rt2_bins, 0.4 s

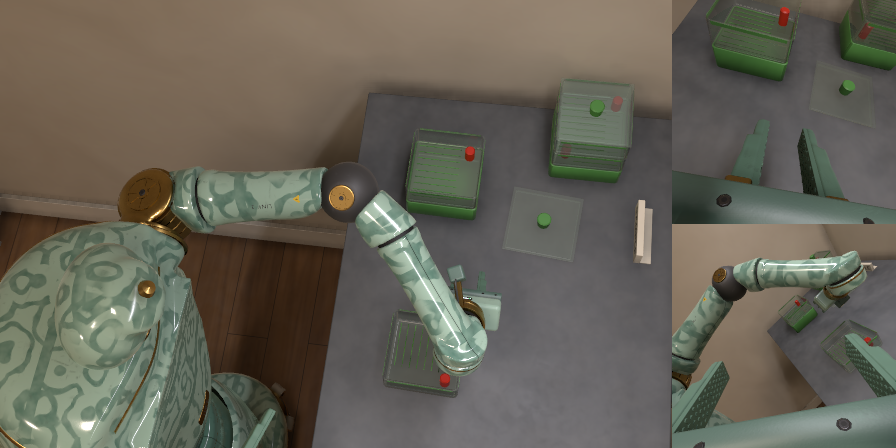R 383 -93 338, 23 94 -25, 86 -32 -40, 110. L 578 270 120, -1 78 -62, 100 1 0, 29. Base. Camera 601 -384 1801, -14 39 -91, 98 18 -8

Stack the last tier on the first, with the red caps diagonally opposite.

0 128 128 128 128 128 128 0 131 59 113 125 127 127 188 128 128 128
